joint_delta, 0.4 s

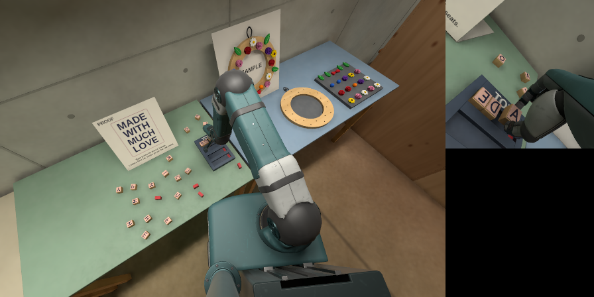R joints -19 66 106 -36 -10, 575 191 60, 16 -5 -99, 88 45 12, 13, tips 15 27 124, 15 64 125, 6 45 63. Torso joints 831. Base. Camera 5 168 945, 48 -4 -87, -8 -100 0

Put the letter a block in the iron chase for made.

R500520486497502487t501512497i502489497m500500500 B500500500
